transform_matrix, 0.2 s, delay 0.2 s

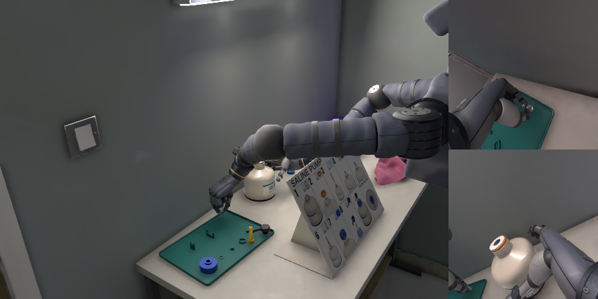R 638 69 86, 30 87 -39, 94 -33 0, 96, tips 15 -30 113, 21 123 113, 4 123 114, -13 124 110, -29 119 91. L 631 324 48, -1 0 -100, -52 -85 0, 4, tips 15 -33 124, 16 -60 126, 7 -44 64, -10 -41 57, -22 -41 52. Base. Camera -217 1121 775, 66 -64 -40, -71 -70 -6
right matrix: 0.127 0.944 0.305 0.638 0.367 -0.330 0.869 0.069 0.921 0.002 -0.389 0.086; gripper: 0.096; thumb: 0.015 -0.030 0.113; index: 0.021 0.123 0.113; middle: 0.004 0.123 0.114; ring: -0.013 0.124 0.110; little: -0.029 0.119 0.091
left matrix: 0.854 -0.521 -0.010 0.631 -0.521 -0.854 0.002 0.324 -0.010 0.003 -1.000 0.048; gripper: 0.004; thumb: 0.015 -0.033 0.124; index: 0.016 -0.060 0.126; middle: 0.007 -0.044 0.064; ring: -0.010 -0.041 0.057; little: -0.022 -0.041 0.052
base: 0.000 0.000 0.000

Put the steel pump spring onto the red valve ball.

right matrix: 0.127 0.944 0.305 0.638 0.368 -0.330 0.869 0.070 0.921 0.002 -0.389 0.086; middle: 0.004 0.124 0.114; ring: -0.013 0.125 0.110; little: -0.029 0.120 0.089
left matrix: 0.712 -0.701 -0.032 0.634 -0.699 -0.713 0.059 0.286 -0.064 -0.020 -0.998 0.102; gripper: 0.000; thumb: 0.015 -0.039 0.122; index: 0.016 -0.055 0.124; middle: 0.007 -0.044 0.066; ring: -0.010 -0.042 0.059; little: -0.021 -0.041 0.054
